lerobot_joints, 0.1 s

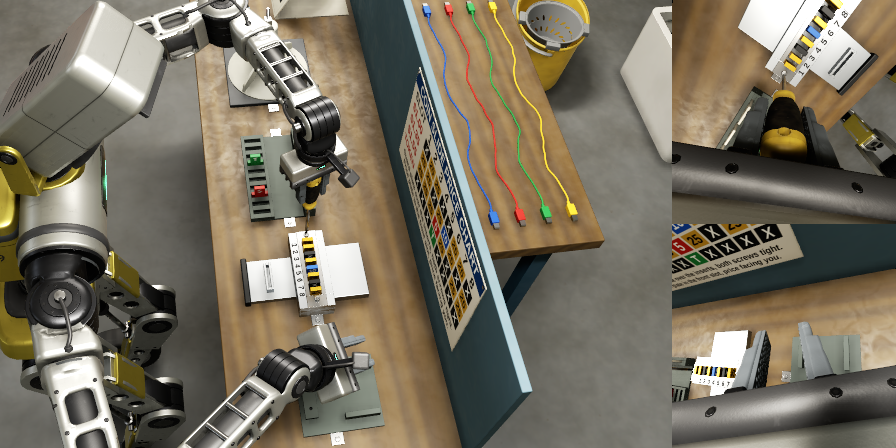R joints 82 82 -89 122 -112 38 -137, 484 -277 1019, 68 33 -65, 21 -94 -26, 30. L joints 95 21 -89 90 -85 93 0, 454 46 1023, 0 0 -100, -94 -35 0, 33. Torso joints 436. Base. Camera 269 -711 2166, 16 51 -85, 98 -18 8
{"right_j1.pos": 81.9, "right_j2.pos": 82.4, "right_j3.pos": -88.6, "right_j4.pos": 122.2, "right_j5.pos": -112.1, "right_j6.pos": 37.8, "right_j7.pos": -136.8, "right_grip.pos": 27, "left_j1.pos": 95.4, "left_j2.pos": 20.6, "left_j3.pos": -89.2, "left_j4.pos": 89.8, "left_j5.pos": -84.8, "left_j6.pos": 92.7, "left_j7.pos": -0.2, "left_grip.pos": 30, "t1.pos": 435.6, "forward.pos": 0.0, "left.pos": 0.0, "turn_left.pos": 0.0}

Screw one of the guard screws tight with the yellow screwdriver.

{"right_j1.pos": 81.8, "right_j2.pos": 82.3, "right_j3.pos": -88.7, "right_j4.pos": 122.1, "right_j5.pos": -112.3, "right_j6.pos": 37.7, "right_j7.pos": -136.8, "right_grip.pos": 27, "left_j1.pos": 95.9, "left_j2.pos": 20.8, "left_j3.pos": -89.7, "left_j4.pos": 90.0, "left_j5.pos": -84.4, "left_j6.pos": 92.3, "left_j7.pos": 28.5, "left_grip.pos": 0, "t1.pos": 435.8, "forward.pos": -0.1, "left.pos": 0.0, "turn_left.pos": 0.0}
